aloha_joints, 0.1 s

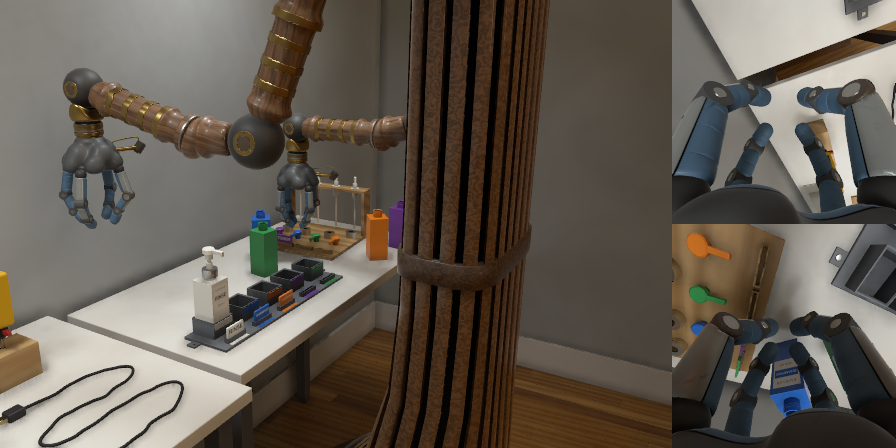R joints -5 -4 8 92 1 -89 -71, 507 -263 123, -1 1 -100, 38 93 1, 26, tips 0 -23 179, 23 0 179, 0 23 179, -23 0 179. L joints 30 13 -20 95 5 -107 17, 615 363 281, 0 -1 -100, -91 -43 0, 50, tips 0 35 178, 34 0 179, 0 -35 179, -35 0 179. Torso joints 688. Base. Camera -549 1271 698, 49 -82 -30, -86 -52 0
[0.523, 0.233, -0.355, 1.660, 0.090, -1.874, 0.289, 0.26, 0.000, 0.035, 0.178, 0.034, 0.000, 0.179, 0.000, -0.035, 0.179, -0.035, 0.000, 0.179, -0.088, -0.062, 0.140, 1.612, 0.020, -1.554, -1.233, 0.13, 0.000, -0.023, 0.179, 0.023, 0.000, 0.179, 0.000, 0.023, 0.179, -0.023, 0.000, 0.179, 0.688, 0.000, 0.000, 0.000]

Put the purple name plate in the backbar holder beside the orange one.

[0.523, 0.233, -0.355, 1.660, 0.090, -1.875, 0.289, 0.26, 0.000, 0.035, 0.179, 0.035, 0.000, 0.178, 0.000, -0.035, 0.178, -0.035, 0.000, 0.178, -0.040, 0.034, 0.186, 1.493, -0.004, -1.523, -1.171, 0.13, 0.000, -0.023, 0.179, 0.023, 0.000, 0.179, 0.000, 0.023, 0.178, -0.023, 0.000, 0.179, 0.688, 0.000, 0.000, 0.000]
